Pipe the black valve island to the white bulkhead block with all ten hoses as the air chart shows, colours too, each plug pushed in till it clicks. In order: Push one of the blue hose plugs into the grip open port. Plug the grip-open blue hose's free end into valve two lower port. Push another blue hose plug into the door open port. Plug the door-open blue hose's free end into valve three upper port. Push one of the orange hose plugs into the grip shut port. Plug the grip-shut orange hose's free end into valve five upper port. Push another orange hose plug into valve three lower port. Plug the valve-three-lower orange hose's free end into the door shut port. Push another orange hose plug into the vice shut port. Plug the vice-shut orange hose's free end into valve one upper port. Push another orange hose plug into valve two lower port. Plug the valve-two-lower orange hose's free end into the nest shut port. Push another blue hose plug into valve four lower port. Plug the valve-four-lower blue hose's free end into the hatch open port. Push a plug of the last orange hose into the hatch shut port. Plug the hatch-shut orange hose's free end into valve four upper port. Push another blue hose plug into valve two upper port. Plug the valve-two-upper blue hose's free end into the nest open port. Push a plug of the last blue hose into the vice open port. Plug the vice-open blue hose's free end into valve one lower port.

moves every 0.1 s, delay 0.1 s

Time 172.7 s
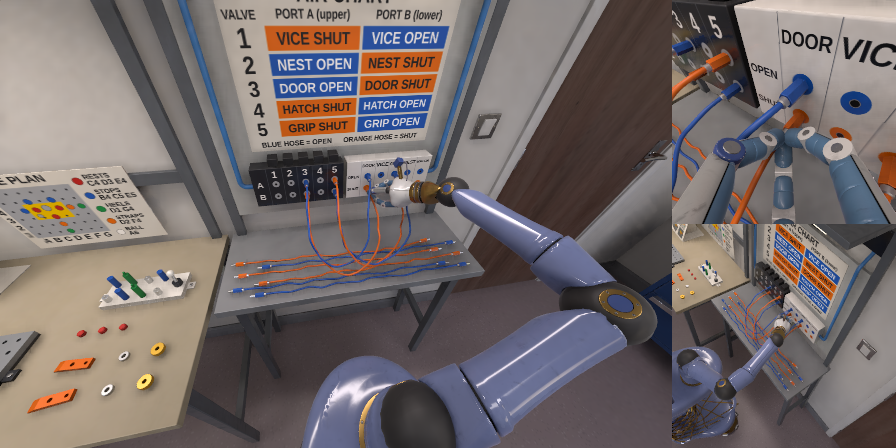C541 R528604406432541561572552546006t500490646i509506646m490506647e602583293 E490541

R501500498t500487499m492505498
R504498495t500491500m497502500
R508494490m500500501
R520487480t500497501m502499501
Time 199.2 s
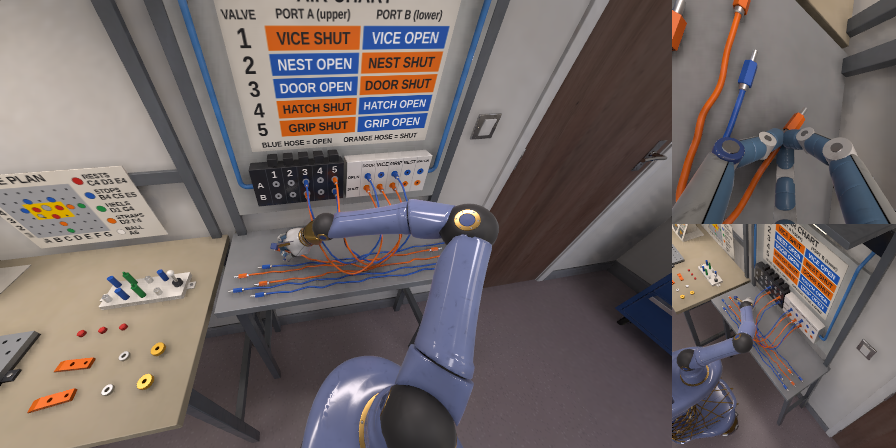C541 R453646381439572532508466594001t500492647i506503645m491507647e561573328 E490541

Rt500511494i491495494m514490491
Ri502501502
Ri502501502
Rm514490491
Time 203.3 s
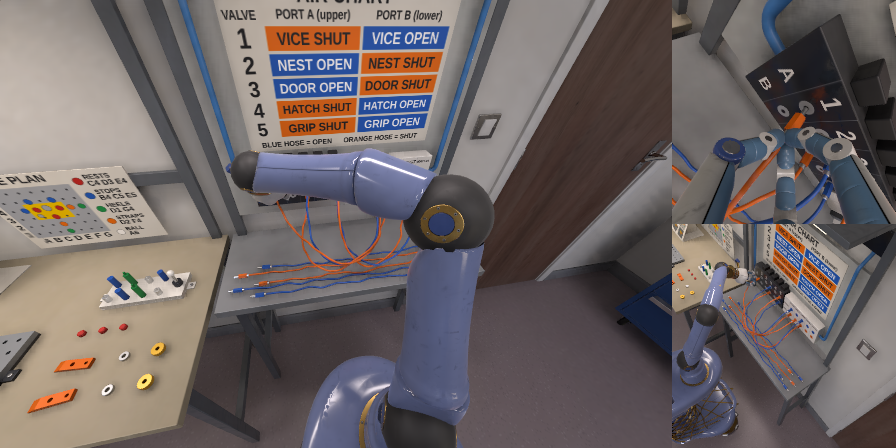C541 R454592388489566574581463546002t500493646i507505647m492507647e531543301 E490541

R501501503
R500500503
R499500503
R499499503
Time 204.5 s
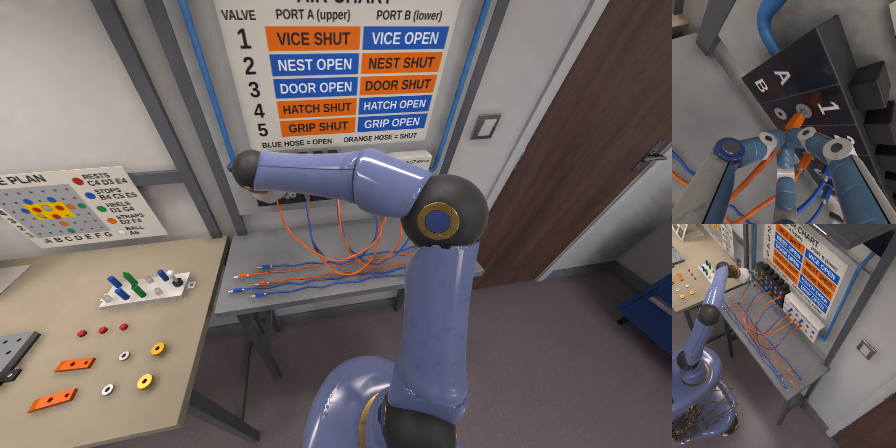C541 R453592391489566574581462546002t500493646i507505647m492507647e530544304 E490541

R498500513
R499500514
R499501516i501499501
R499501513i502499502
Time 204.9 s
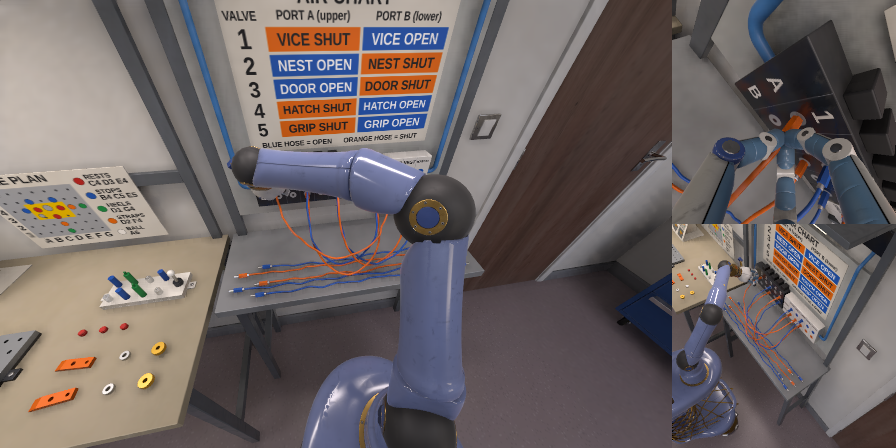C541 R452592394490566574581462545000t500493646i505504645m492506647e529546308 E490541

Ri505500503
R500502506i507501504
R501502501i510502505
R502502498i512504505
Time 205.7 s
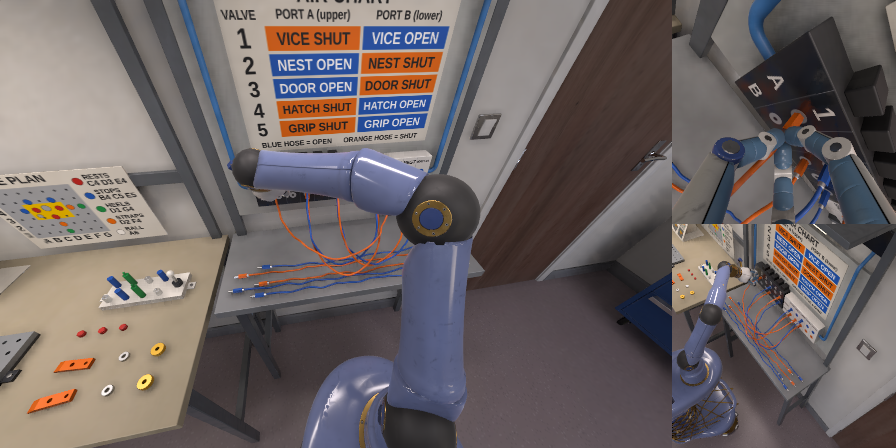C541 R453592392489566575581462545003t500492647i510505647m491504647e530545305 E490541

Ri504503502
Ri495499498
Ri493497497
R501500499t500494500i498499497m498502500
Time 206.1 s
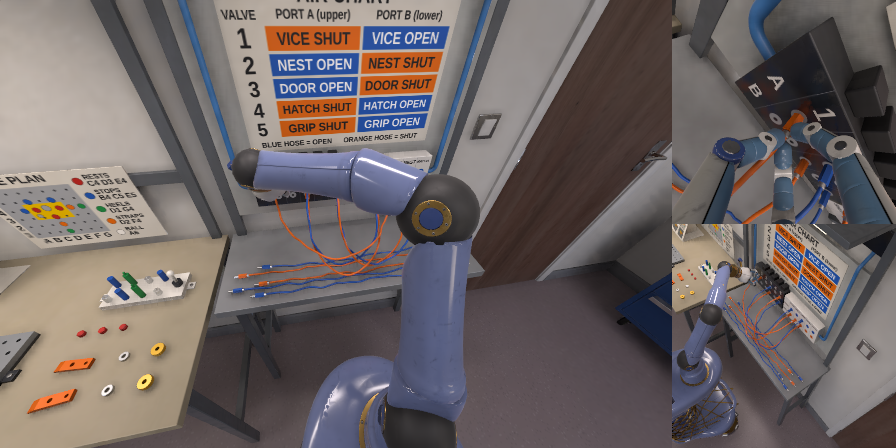C541 R453592393489565575581462545004t500492647i511506648m491504647e530545305 E490541

R501500500t500488500i504503499m493505500
R500499500t500487499m493506499
Rt500492500i504503500
R500498497t500499500m498501500
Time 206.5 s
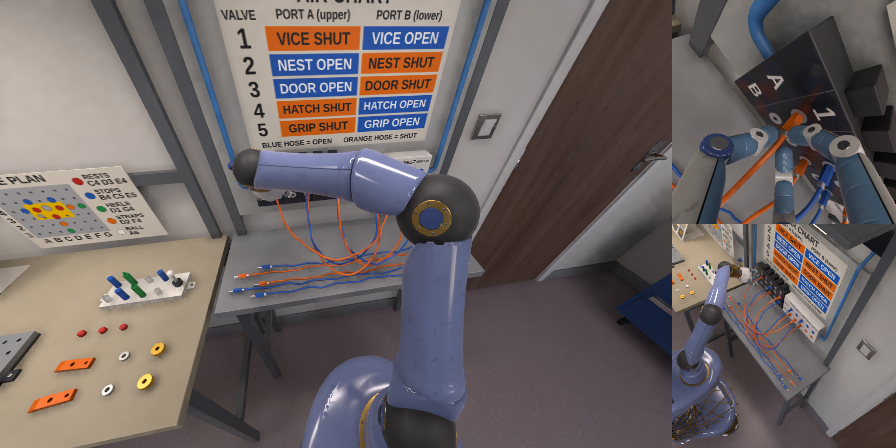C541 R453592393489566575581462545019t500481646i514508647m485509646e530545305 E490541

R501495493t500502501
R502491488m501499500
R502485482m501499500
R503482479t500501500
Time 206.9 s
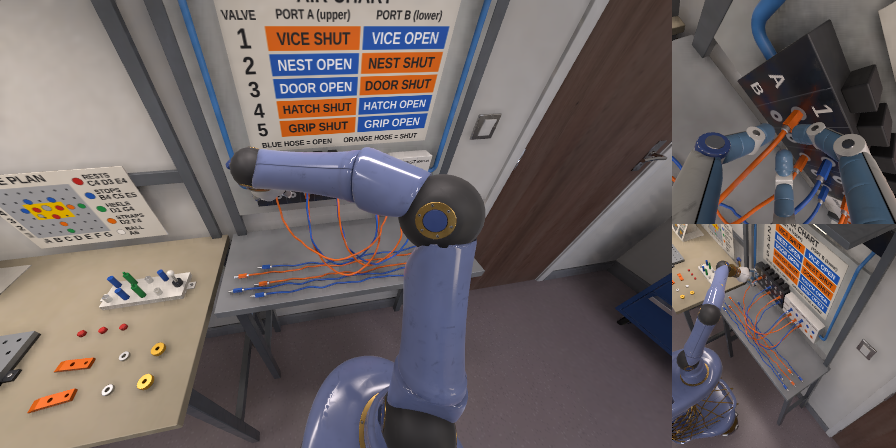C541 R454589388489565575581462545020t500482647i515509647m484509646e531542300 E490541

R503483480
R502489486
R500494494
R500498499
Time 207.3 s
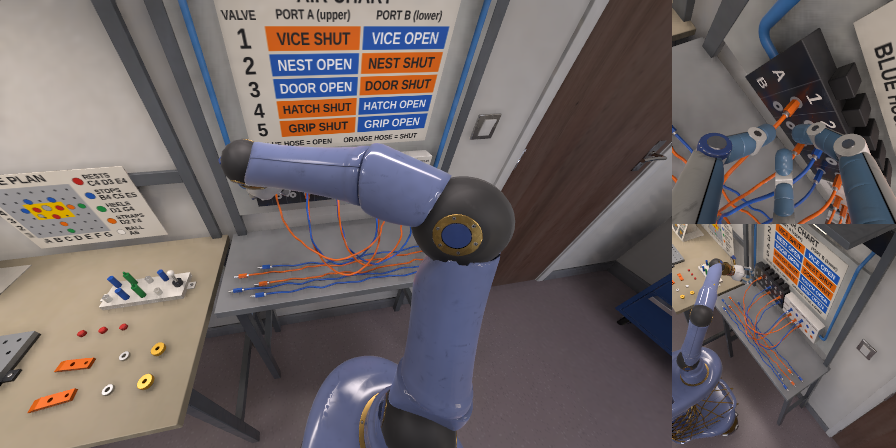C541 R455584382489565575581462545019t500482647i515509647m485509646e532540294 E490541

hold
hold
R499499491499497500500t500498500i502501500m499501500
R498500481499492500500
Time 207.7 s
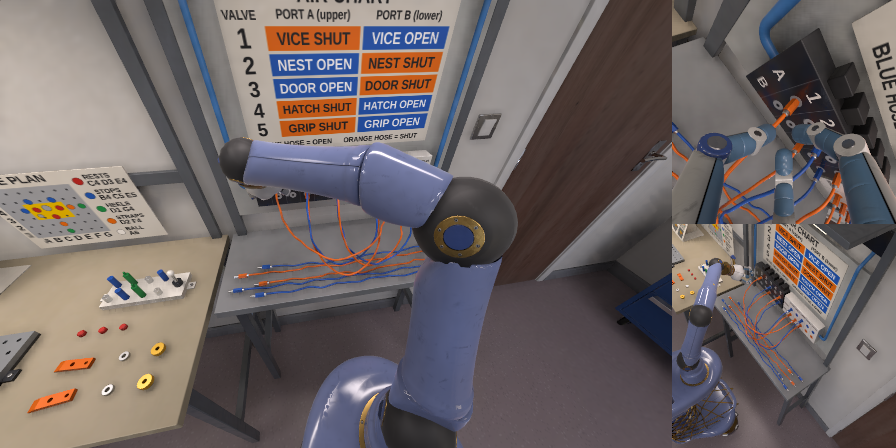C541 R454583381488566574580462546020t500482647i515509647m485509646e532539293 E490541

R495507474499488499500
R492517472499486499500
R489528474498484499500
R488534476498482499500
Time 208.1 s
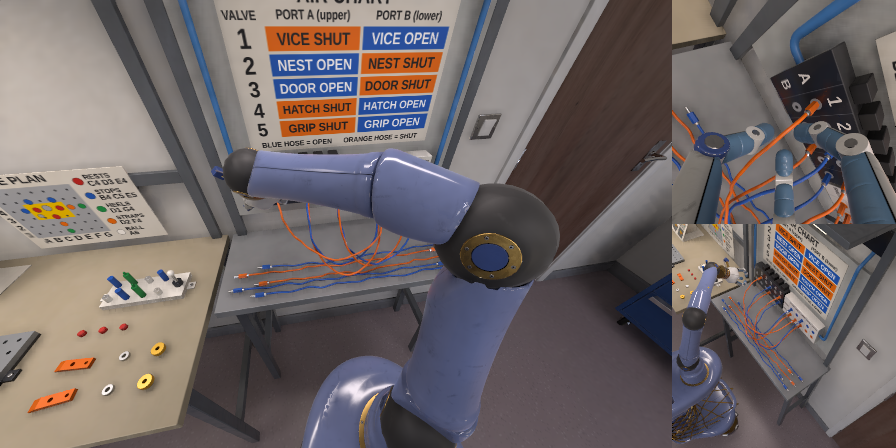C541 R452588371477566571572462559023t500480647i517510647m484510646e537537286 E490541

R487539480498481499500
R488541484498482499500e511506514
R488543488498482499500e508507520
R488544491498481499500
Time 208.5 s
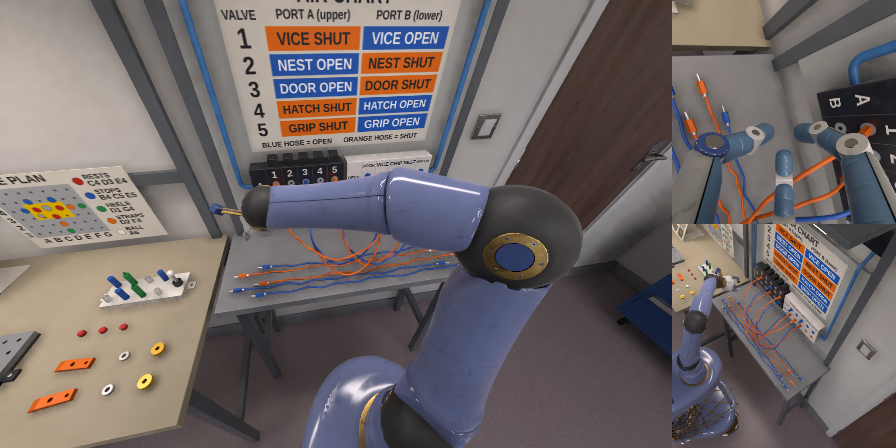C541 R446604363461568562553462576023t500480647i517510647m484510646e540539290 E490541

R489545492498481499500
R490545494498481499500
R489545496498481499500e503518538
R489546497498482499500e503523542
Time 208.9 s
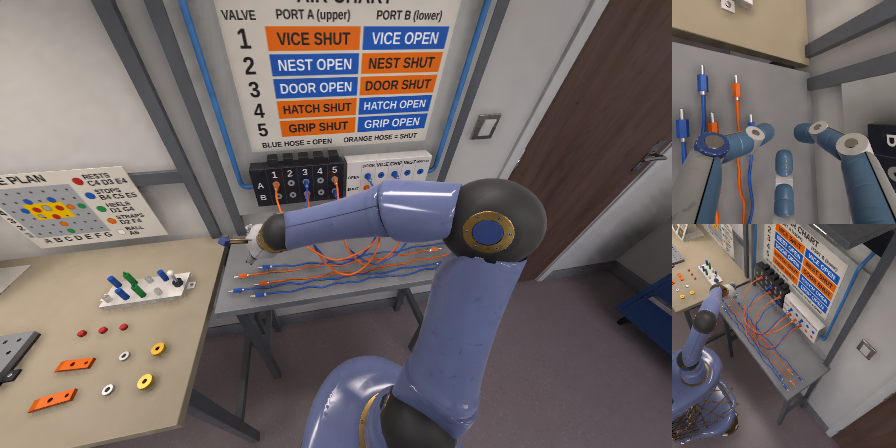C541 R441623359447570548531463588023t500480647i517510647m484510646e541544302 E490541

R490544498498483499500e502525540
R491538499498485499500e501524536
R493530501499489500500e500521530
R495522501499493500500
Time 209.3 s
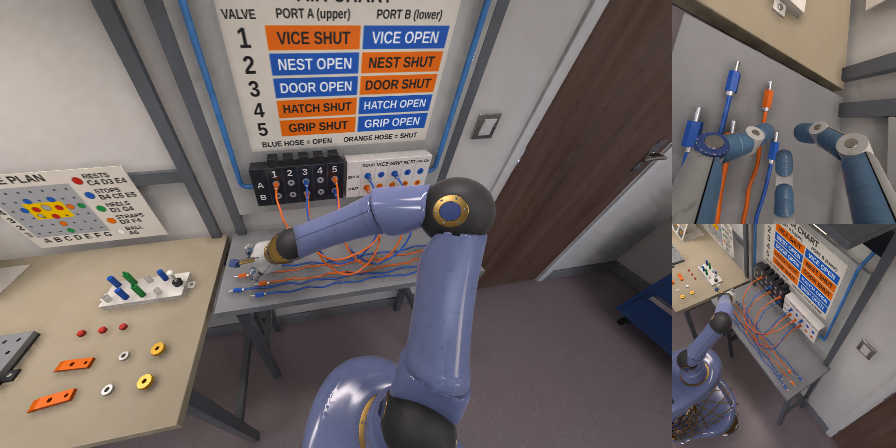C541 R436641358438572532508465593023t500480647i517510647m484510646e540553317 E490541

R497512500500496500500
hold
hold
hold
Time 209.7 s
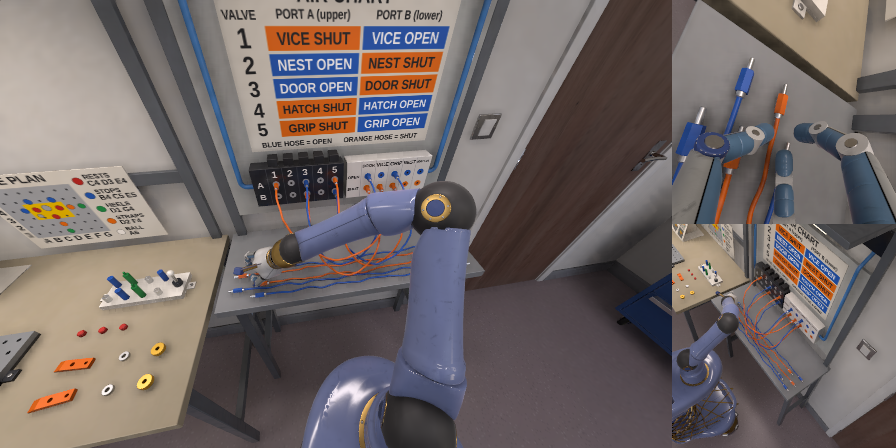C541 R435644358437572530504465594023t500480647i517510647m484510646e540556320 E490541

R496502503
R491505504500501500500e496511513
R488509506499502500500e496518519
R488510506500502500500e495518518
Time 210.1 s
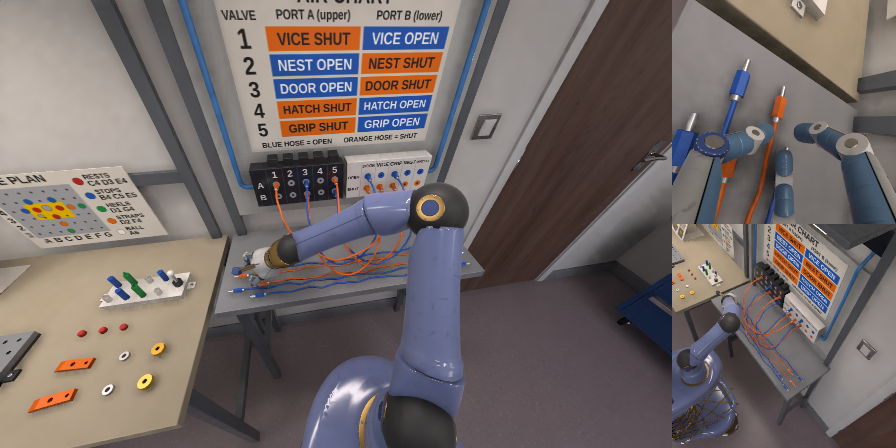C541 R432647360438572530506466594023t500480647i517510647m484510646e539560324 E490541

R491511504500502500500e494514513
R495511502e496510509
R498509501e498508507
R500507500e500506505
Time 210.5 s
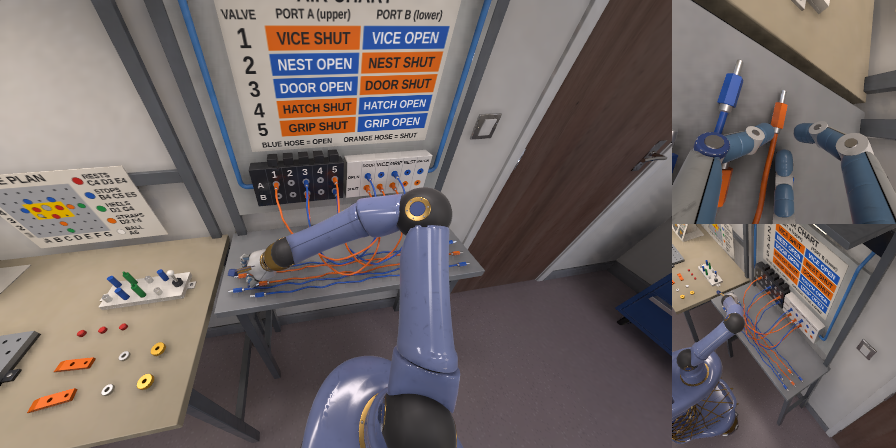C541 R429651361438572531507466594021t500482646i517510647m484510646e537564329 E490541

hold
R501504502
Rt500495502m498499501
hold
Rt500498502i498498500m500498501
Rt500501502i496497500m503497501
Rt500502502i496497500
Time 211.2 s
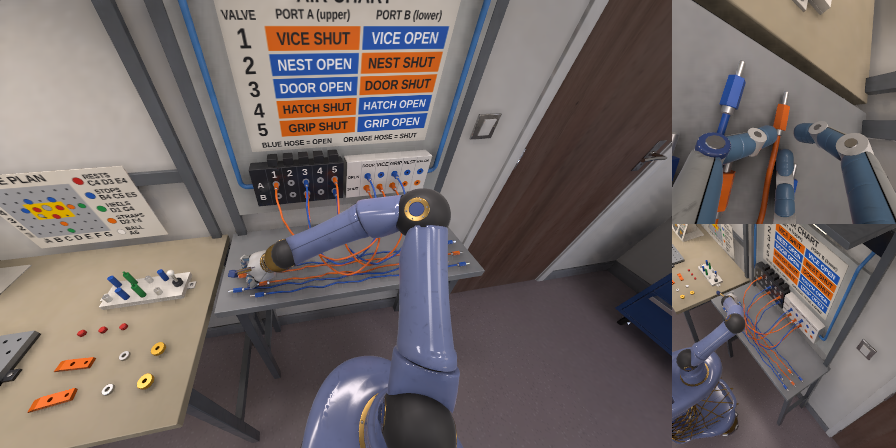C541 R429651361438572531507466594018t500485645i516509647m486510646e537565329 E490541

Rt500502501i495497500m503497500
Rt500503501i495497500m504496500
Rt500503501i495497500m504496500
Rt500503501i495497500m504496500
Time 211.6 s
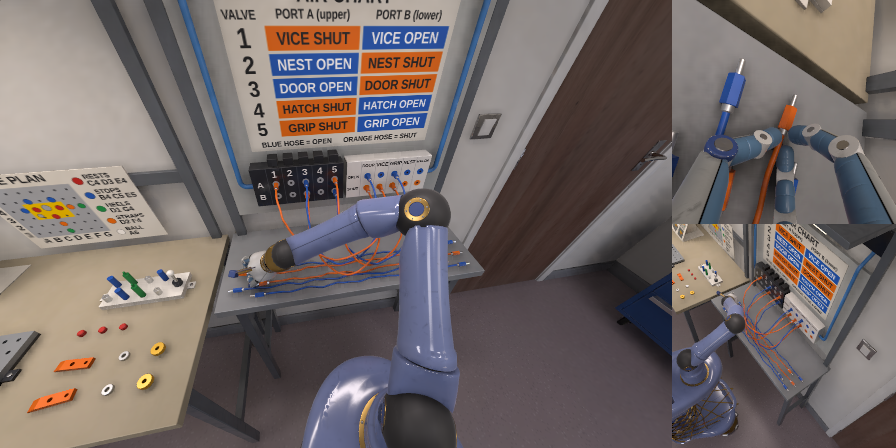C541 R429651361438572531507466594006t500490646i510506647m490507647e537565329 E490541

Rt500504500i499500499m500498499
Rt500505500
Rt500505498i491495496m508494496
Rt500504497i489494495m509491495
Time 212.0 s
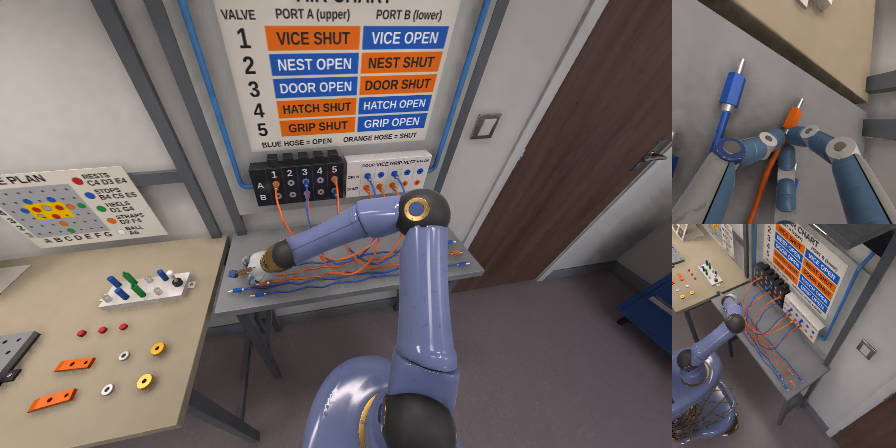C541 R429651361438572531507466594005t500493647i510506647m490509648e537565329 E490541

R500498501t500504497
R500494500i490494495m509492495
R501487499
R503483498
